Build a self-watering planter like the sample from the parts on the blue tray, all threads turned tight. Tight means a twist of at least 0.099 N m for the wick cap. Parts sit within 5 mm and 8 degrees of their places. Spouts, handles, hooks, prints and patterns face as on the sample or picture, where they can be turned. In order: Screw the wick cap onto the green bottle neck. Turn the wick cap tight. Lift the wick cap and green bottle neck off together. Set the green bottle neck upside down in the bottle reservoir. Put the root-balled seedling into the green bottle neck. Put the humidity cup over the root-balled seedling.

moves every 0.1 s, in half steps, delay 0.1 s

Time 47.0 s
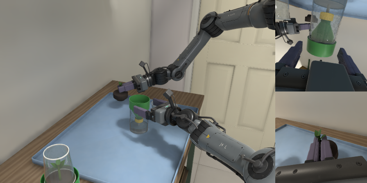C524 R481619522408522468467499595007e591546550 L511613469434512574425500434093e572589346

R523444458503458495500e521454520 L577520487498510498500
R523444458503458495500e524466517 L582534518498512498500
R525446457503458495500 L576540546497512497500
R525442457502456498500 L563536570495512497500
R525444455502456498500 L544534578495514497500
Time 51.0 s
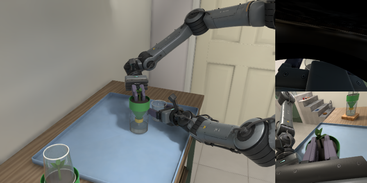C524 R506607472515522404401500484019e569542536 L526634503451519585414500450071e578590378

hold
R498500502 L500498500
R498496511 L500484500
R497492521 L502464500503500497500
R492488539 L505444497516496480500
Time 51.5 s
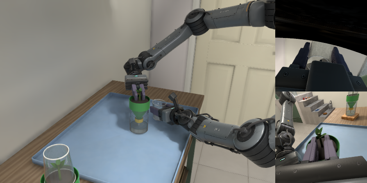C524 R505607474515522404401500484019e569542537 L526632503451519585414501450057e578590377

R491484551 L511430493531494456500
R493482559 L524426486547492436500
R491480559 L531428481557492424500
R495478552 L535430476557494417500
R498478544 L533428472557496417500
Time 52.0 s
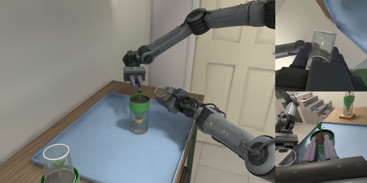C524 R503602489515522404401500484019e571541538 L532613500453512588434562457057e582595367

R498492535 L522428468557498417500
R498508527 L507428468557502415500
R499510513 L484434465555504416500
L459442464552506414500
L443452468552508414500
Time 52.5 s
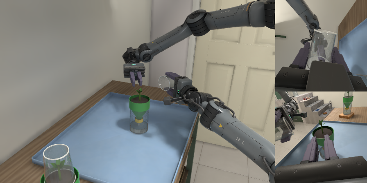C524 R503601496515522404401500484019e571543538 L533594491458500591505600503057e595602360

L434460472552510412500
L428470473550514411500
L426474474550516413500
L424480474548518413500
L429488475544518414500
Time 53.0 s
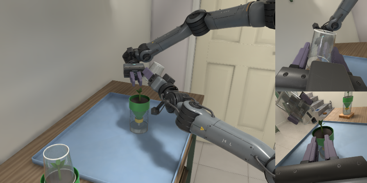C524 R503601496515522404401500484019e571543538 L514585483464487593577552537057e594601365

L449500481535516429500
L471510488525514449500
L487510495515508474500
hold
hold
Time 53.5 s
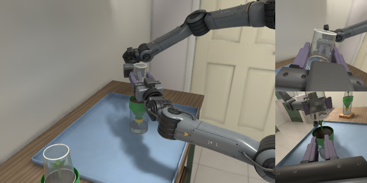C524 R503601496515522404401500484019e571543538 L504585479468480593594500533057e588598371

hold
R500500500500500500540 L500516500498500498500
R500500500500500500540 L500530500
R500500500500500500540 L500538500498500498500
R500500500500500500540 L500540500500500498500
R500500500500500500540 L500542500500500498500
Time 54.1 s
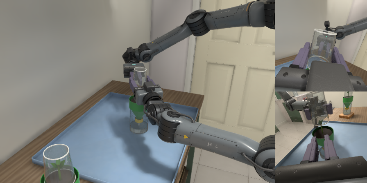C524 R503601496515522404401500484019e571543538 L504590479468482593594500533057e588597371

R500500500500500500531 L500540500
L500538500
L500532500
L500522500
L500514500
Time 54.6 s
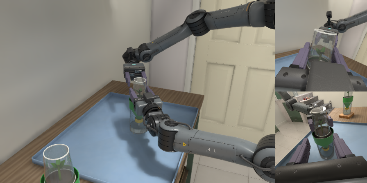C524 R503601496515522404401500484060e571543538 L504601479468482593594499533057e587597371

L500508500
hold
hold
L500502500498500498537
hold
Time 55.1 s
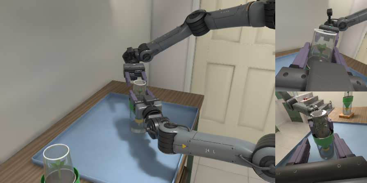C524 R503601496515522404401500484060e571543538 L504603479468482593594499533057e586597371

hold
L500500500
hold
hold
L503498493
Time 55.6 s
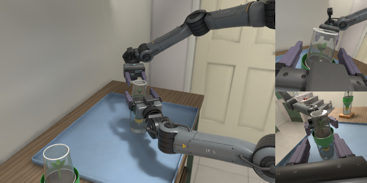C524 R503601496515522404401500484060e571543538 L504603479468483593594499533094e587597371

L508494480
L514492460
L520490442
L528488432
L534490431e551526456
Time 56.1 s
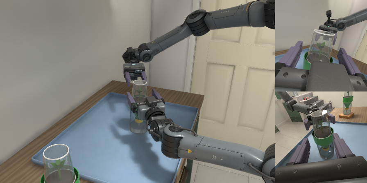C524 R503601496515522404401500484060e571543538 L506601471467484593594499533094e592600365

L533494437
L525498445
L514500460
hold
hold
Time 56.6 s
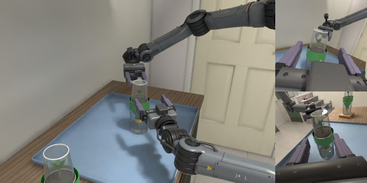C524 R503601496515522404401500484060e571543538 L514600455467484593594499533094e602605354

hold
hold
L500500498
hold
hold
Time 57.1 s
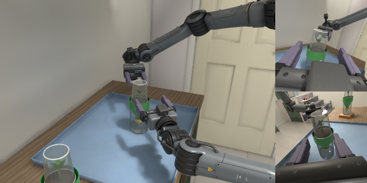C524 R503601496515522404401500484060e571543538 L514600455468483593595499533094e602605354

hold
hold
hold
hold
hold
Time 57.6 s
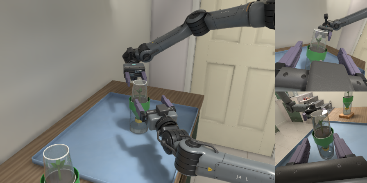C524 R503601496515522404401500484060e571543538 L514600455468483593594499533094e602605354

hold
hold
hold
hold
hold
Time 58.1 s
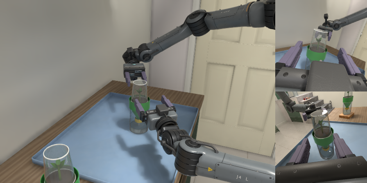C524 R503601496515522404401500484060e571543538 L514600455468483593594499533094e602605354

done
